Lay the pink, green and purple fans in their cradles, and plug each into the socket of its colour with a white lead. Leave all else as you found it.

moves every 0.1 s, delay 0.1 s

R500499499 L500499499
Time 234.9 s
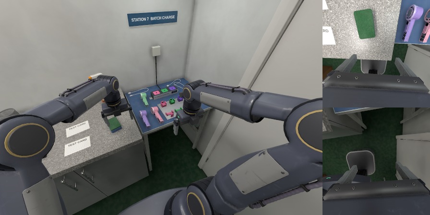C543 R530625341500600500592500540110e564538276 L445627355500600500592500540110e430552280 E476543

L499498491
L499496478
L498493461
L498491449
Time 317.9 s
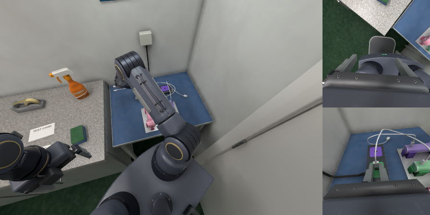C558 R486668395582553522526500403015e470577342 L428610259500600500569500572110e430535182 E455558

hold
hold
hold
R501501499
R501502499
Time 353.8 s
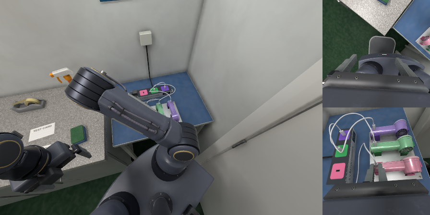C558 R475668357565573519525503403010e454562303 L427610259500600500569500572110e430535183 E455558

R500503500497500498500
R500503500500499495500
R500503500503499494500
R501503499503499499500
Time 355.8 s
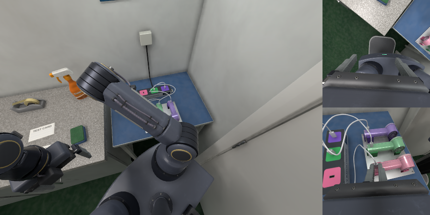C558 R475667357572569499510488401010e454566312 L428610259500600500569500572110e430535182 E455558

hold
hold
hold
R500500500500498500500
R501500500500496500500
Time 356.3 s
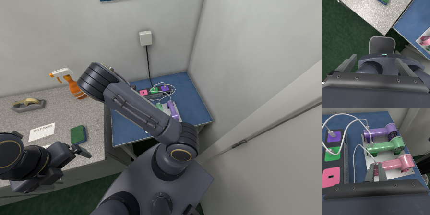C558 R475668357572569499511487401010e454567312 L428610259500600500569500572110e430535183 E455558

R501500499501496501500
R501500499501497501500
hold
hold
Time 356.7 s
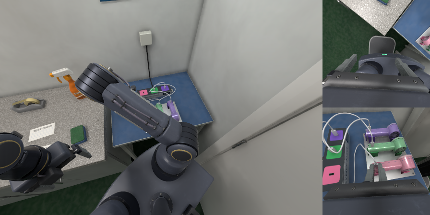C558 R475668357572569503515488402010e454566311 L428610259500600500569500572110e430535183 E455558

R501500500499498500500
R501500500499496500500
R501500500500496500500
R501500499500497500500
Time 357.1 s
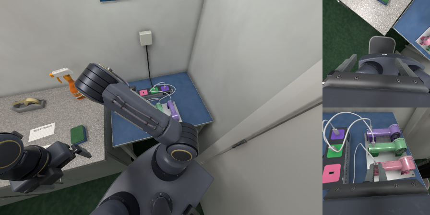C558 R475668357572569505519487403010e454566310 L428610259500600500569500572110e430535183 E455558

hold
hold
hold
R501500500500498501500
R502501500501496501500
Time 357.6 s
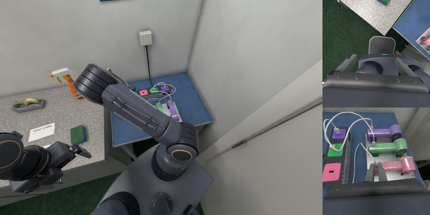C558 R475668357572569506521487403010e454566310 L428610259500600500569500572110e430535183 E455558

R502501500501496500500
R502501499500497500500
hold
hold
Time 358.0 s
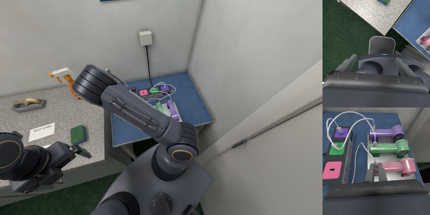C558 R475668357571569511526488404010e454565308 L428610259500600500569500572110e430535183 E455558

R501501499500498500500
R501501499500497500500
R502501499500497500500
R502501500499497501500
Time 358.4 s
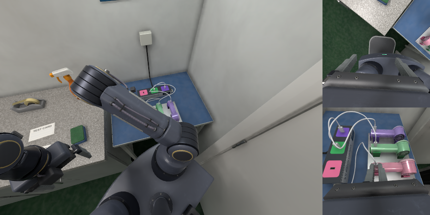C558 R475668357571569513529488405010e453565307 L428610259500600500569500572110e430535183 E455558

hold
R501500500500499500500
hold
hold
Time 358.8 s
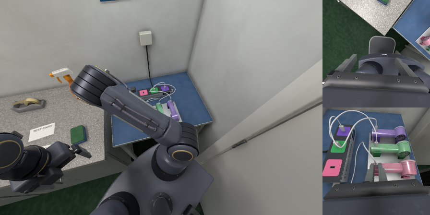C558 R475668357571569514531488406010e454564306 L428610259500600500569500572110e430535183 E455558

R501500500500504500500
R501500501500507500500
R501500501500507500500
R501500501
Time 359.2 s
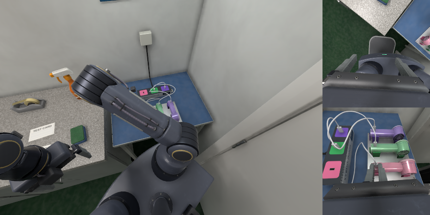C558 R475668357572569509524487404010e454565309 L428610259500600500569500572110e430535183 E455558

R500500502501500501500
R500500503500497501500
hold
hold
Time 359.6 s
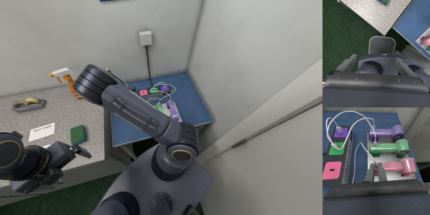C558 R475668358571569509525487404010e454565309 L428610259500600500569500572110e430535183 E455558

hold
R501500501504500501500
R501501501506501502500
R501501500507499502500
R501501500506497502500
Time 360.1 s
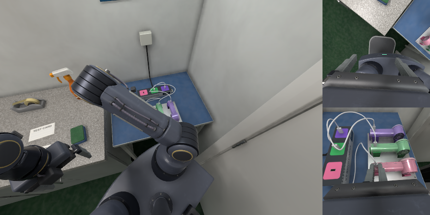C558 R475668358571570512524492403010e453565307 L428610259500600500569500572110e430535183 E455558

R501501500506497502500e499497492
R501501500506500502500
R501501500505501502500
R501501500505502502500
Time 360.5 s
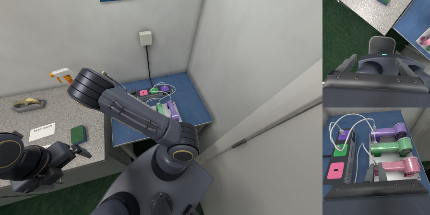C558 R475668357569569519526500403010e452564303 L428610259500600500569500572110e430535183 E455558

R501501500503501504500
R501502500500500505500
R500502500499499499500
R500503500499499493500
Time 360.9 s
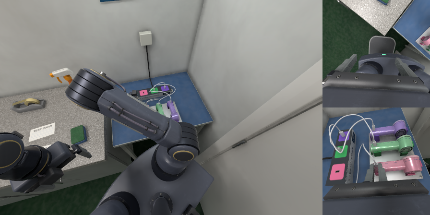C558 R475668357567572520525503403010e453564303 L427610259500600500569500572110e430535183 E455558

R500503500499499495500
R501503500500499503500
hold
hold
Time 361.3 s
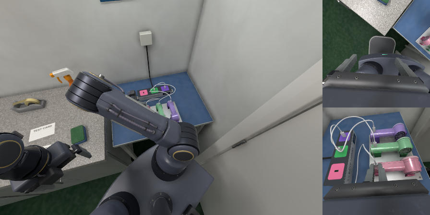C558 R475668357570569520526502403010e452565303 L428610259500600500569500572110e430535183 E455558

hold
R501505499500500503500
R501506499
R501507499500500501500
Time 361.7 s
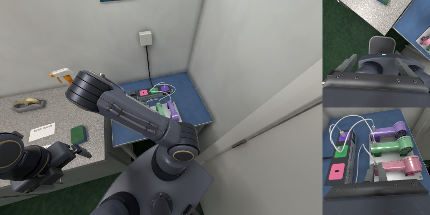C558 R475668357569569521526503403010e452564303 L428610259500600500569500572110e430535183 E455558

R500508499499500498500
R500509499499500500500
R501510499500500503500
R501509500499499506500
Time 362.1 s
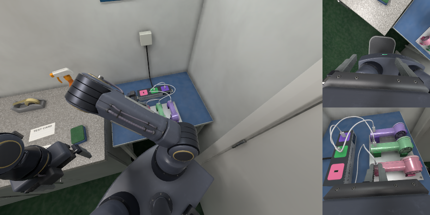C558 R475669357571567521526502403011e450567303 L428610259500600500569500572110e430535183 E455558

R501508500497499505500
R501505500498500503500
R500504500500500501500
R500504500500500500500
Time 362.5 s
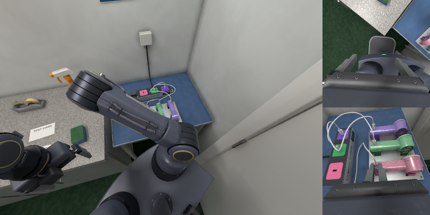C558 R475670357569570520526502403010e451565303 L428610259500600500569500572110e430535183 E455558

hold
hold
R501502500
R501500499500500502511
hold
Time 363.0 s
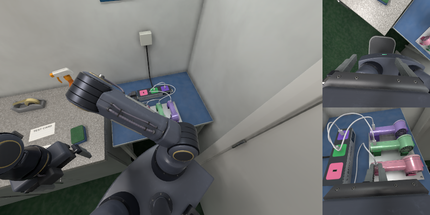C558 R475670357570569520526502403010e451566303 L428610259500600500569500572110e430535183 E455558

hold
hold
hold
hold
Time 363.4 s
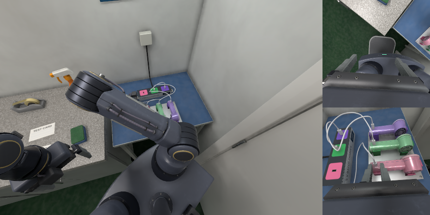C558 R475670357569570520525502403021e451565303 L428610259500600500569500572110e430535183 E455558

hold
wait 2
R493488500
R485478500500499502515
R478479504498500512500
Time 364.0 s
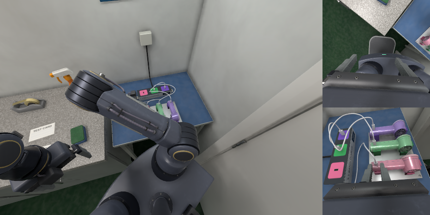C558 R473667356569570520526502403021e452565302 L428610259500600500569500572110e430535183 E455558

R476487512497502523500
R479496517495503531500
R483503518494503535500
R486507517493503536500
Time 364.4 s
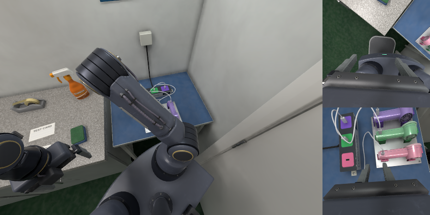C558 R463664362536592513521505402036e469550311 L428610259500600500569500572110e430535183 E455558

R487507518493504537500
R486508518492504536500
R486507518492504535500
R486507519493503532500
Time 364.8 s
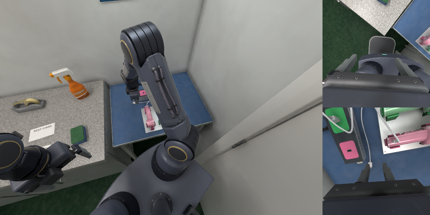C558 R457667369492600502514503401036e487546325 L428610259500600500569500572110e430535183 E455558

R488506517494502525500
R492504511496501515500
hold
R499500498500500502500
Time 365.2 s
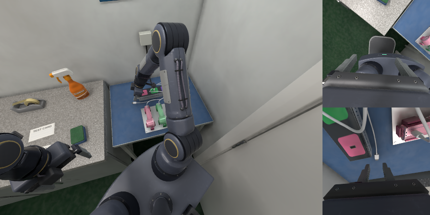C558 R453669375463593496511500401036e506552341 L427610259500600500569500572110e429535182 E455558

hold
hold
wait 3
R500500498
hold
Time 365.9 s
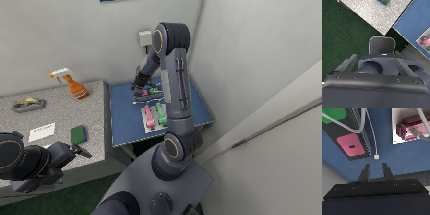C558 R453669375462593496511500401036e507552341 L428610259500600500569500572110e429535183 E455558

hold
hold
R499509499500501500486
R498519498500503499500
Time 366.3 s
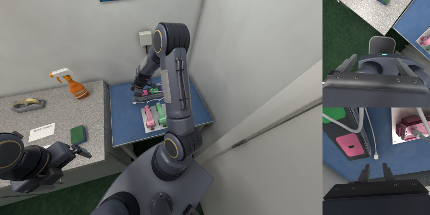C558 R453670375462593496510500401036e506553342 L428610259500600500569500572110e429535183 E455558

R497526498500504499500
R497526498500504500500
R497523499
R498517499
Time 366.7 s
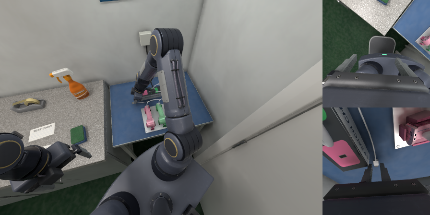C558 R451681374463593498505500400022e502560347 L428610259500600500569500572110e429535183 E455558

R499508499
R500503499
R501500499500501500500
hold
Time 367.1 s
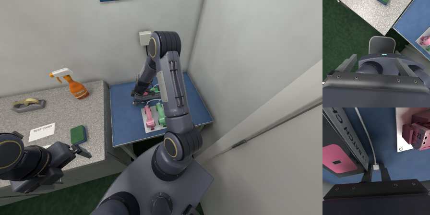C558 R451683374463593498505500400022e502561348 L428610259500600500569500572110e430535183 E455558

hold
R501500500
R501500500500500500478
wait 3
R501500500
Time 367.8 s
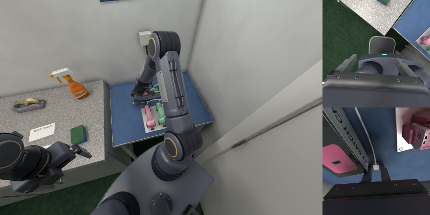C558 R451684374463593498505500400016e502561348 L428610259500600500569500572110e430535183 E455558

hold
hold
hold
R501489500
R502476501501500497500
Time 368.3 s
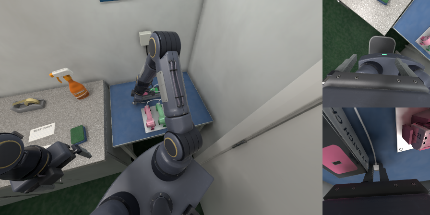C558 R451683374463593498505500400015e502561348 L428610259500600500569500572110e430535183 E455558

R504464503503498489500
R506458504505496480500
R508458507506495474500
R510460509506495471500
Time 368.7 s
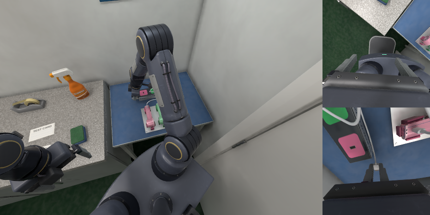C558 R453669376481598501509503400015e494552337 L428610259500600500569500572110e429535183 E455558

R513467511506495470500
R515471513506495469500
R518480516505495469500
R521490518504496470500
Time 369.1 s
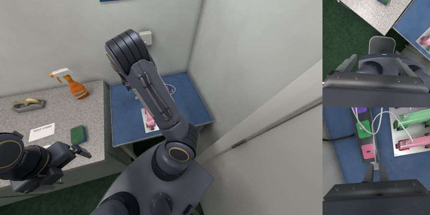C558 R458656381522597510518506402015e477550322 L428610259500600500569500572110e430535183 E455558

R524501520503496471500
R523509519503496473500
R517515514502497481500
R510516507501498489500
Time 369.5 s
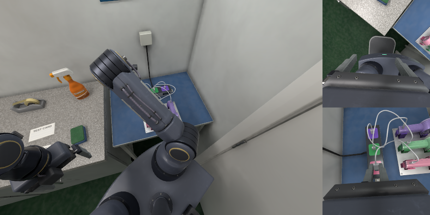C558 R467657389557581515525501403015e462563321 L428610259500600500569500572110e430535183 E455558

R506511503500499495500
hold
hold
hold
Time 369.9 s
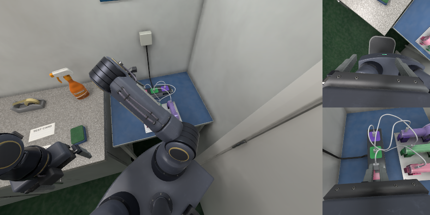C558 R469661390562576516526500403015e458570323 L428610259500600500569500572110e430535182 E455558

hold
hold
R498503499503500491500
R496507498506500481500
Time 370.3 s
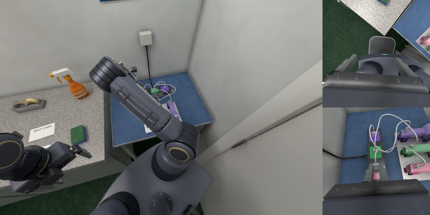C558 R469661390565574517525500403015e456571322 L428610259500600500569500572110e429535183 E455558

R494510498508500472500
R495510498508500470500
R497511498506500476500
R500510499504500486500
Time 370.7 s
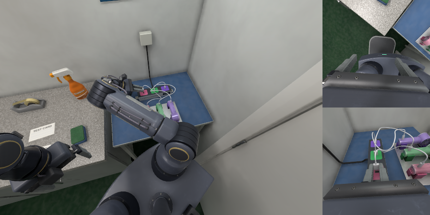C558 R467665390586545523526500403015e446590320 L428610259500600500569500572110e430535183 E455558

R501507499502500494500
R501505499
R501503500
R501503500
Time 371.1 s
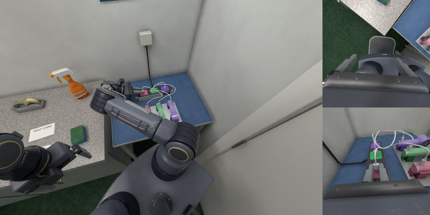C558 R467668390590537524526500403015e444600320 L428610259500600500569500572110e430535183 E455558

R501502500
hold
hold
R501503499
R501504499
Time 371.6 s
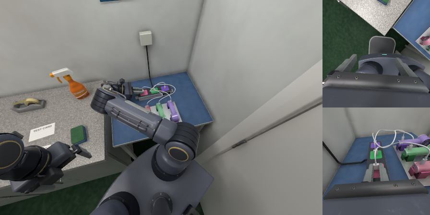C558 R467669390590537524526500403015e444601320 L428610259500600500569500572110e430535183 E455558

R501506499
R501507499
R501507499499500501500
R501508499
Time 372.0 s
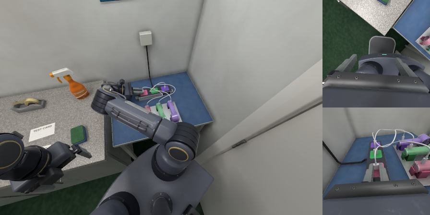C558 R467670390590536524526501403015e444602320 L428610259500600500569500572110e430535183 E455558

R501507499
R501508499
hold
hold
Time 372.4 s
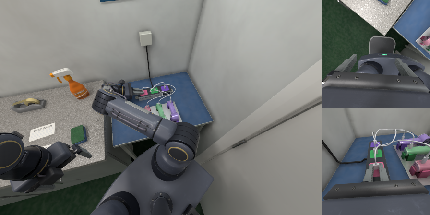C558 R467670390590535524526500403015e444603321 L428610259500600500569500572110e430535183 E455558

R501504499
R501501499499500503511
hold
R501500499
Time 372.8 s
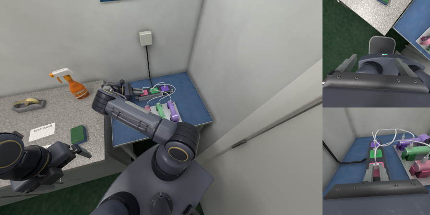C558 R467670390590536524526500403015e444603320 L428610259500600500569500572110e430535183 E455558

R501500499500500501500
hold
hold
hold
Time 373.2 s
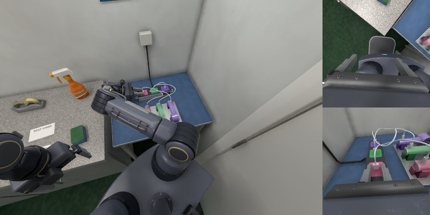C558 R467670390590536524526500403026e444602320 L428610259500600500569500572110e430535183 E455558

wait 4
R501499500
hold
hold
R501500500
hold
R496495498
R486487495
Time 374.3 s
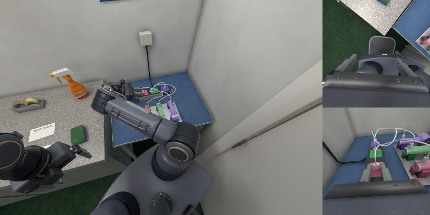C558 R467670390590537524526500403026e444602320 L428610259500600500569500572110e430535183 E455558

R477476490499500505540
R474465483496500514540
R475457477494500523540
R478454473492500530540
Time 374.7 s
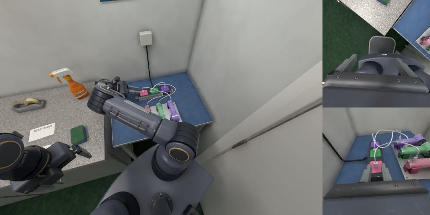C558 R459662386586545523526500403026e444593316 L428610259500600500569500572110e430535182 E455558

R481455472491500532540
R483456473492500531530
R485461476493500526500
R489470481495501518500
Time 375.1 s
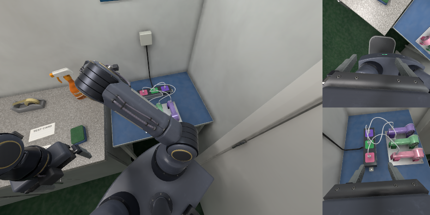C558 R450643375559579517526500404067e457561310 L428610259500600500569500572110e430535183 E455558

R493481488497501510500
R497491495
hold
hold
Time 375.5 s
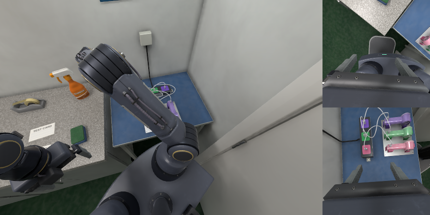C558 R446634370544589512526500403080e466551307 L428610259500600500569500572110e430535183 E455558

hold
hold
hold
hold
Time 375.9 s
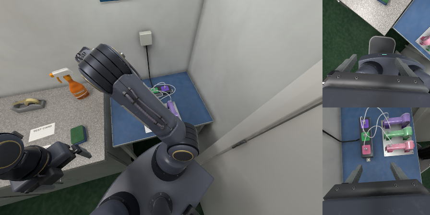C558 R446634370544589512526500403080e466551307 L428610259500600500569500572110e430535183 E455558

hold
hold
hold
hold
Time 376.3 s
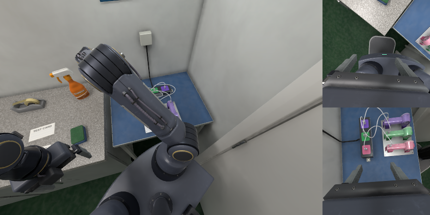C558 R446634370545589512526500403080e466551307 L428610259500600500569500572110e430535183 E455558

done
